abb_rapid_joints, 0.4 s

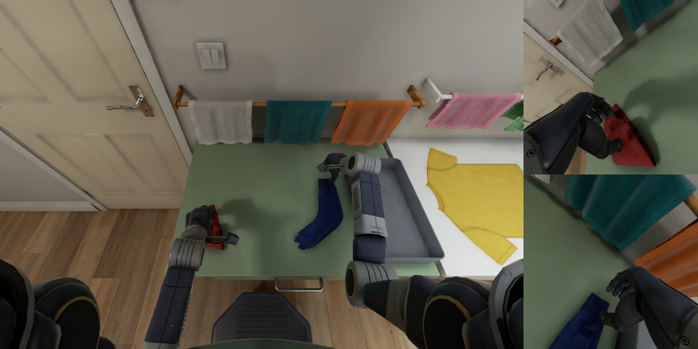R joints 14 22 -5 72 11 -58 -15, 579 -262 877, 0 0 -100, 100 5 0, 37, tips 15 21 124, 21 73 125, 4 73 125, -13 73 122, -28 76 109. L joints 14 -27 -17 110 -19 -40 17, 376 172 871, 14 2 -99, -98 -14 -14, 44, tips 15 -17 124, 21 -76 125, 4 -77 125, -13 -76 122, -28 -79 109. Torso joints 709. Base. Head 0 55. Camera 105 0 1559, 57 0 -82, 0 -100 0
T_ROB_R: MoveAbsJ [14.5,22.0,-5.4,72.3,10.8,-58.0,-14.6], vmax, fine, tool0;
T_ROB_R: g_MoveTo 36.8;
T_ROB_R: Set_thumb [14.8,20.9,124.4];
T_ROB_R: Set_index [21.2,72.9,125.2];
T_ROB_R: Set_middle [3.9,72.5,125.1];
T_ROB_R: Set_ring [-12.7,73.1,121.8];
T_ROB_R: Set_little [-27.7,75.5,109.3];
T_ROB_L: MoveAbsJ [13.6,-26.6,-17.4,109.9,-19.4,-40.2,16.7], vmax, fine, tool0;
T_ROB_L: g_MoveTo 44.4;
T_ROB_L: Set_thumb [15.0,-17.0,124.1];
T_ROB_L: Set_index [21.1,-76.3,125.4];
T_ROB_L: Set_middle [3.7,-76.5,125.1];
T_ROB_L: Set_ring [-12.5,-76.4,122.0];
T_ROB_L: Set_little [-27.9,-78.7,109.3];
Set_torso [708.9];
Set_base [0.0,0.0,0.0];
Set_head [0.0,55.0];

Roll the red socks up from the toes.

T_ROB_R: MoveAbsJ [14.5,22.0,-5.4,72.2,10.8,-58.0,-14.5], vmax, fine, tool0;
T_ROB_R: g_MoveTo 37.1;
T_ROB_R: Set_thumb [14.9,20.8,124.4];
T_ROB_R: Set_index [21.1,72.2,125.1];
T_ROB_R: Set_middle [4.0,72.6,125.1];
T_ROB_R: Set_ring [-12.6,73.2,121.7];
T_ROB_R: Set_little [-27.6,75.0,109.3];
T_ROB_L: MoveAbsJ [9.3,-36.0,-11.3,111.3,-17.3,-26.2,13.5], vmax, fine, tool0;
T_ROB_L: g_MoveTo 53.7;
T_ROB_L: Set_thumb [15.0,-12.5,124.1];
T_ROB_L: Set_index [21.1,-81.1,125.4];
T_ROB_L: Set_middle [3.6,-81.4,125.1];
T_ROB_L: Set_ring [-12.5,-81.8,122.0];
T_ROB_L: Set_little [-27.9,-83.9,109.4];
Set_base [-0.2,0.0,0.0];
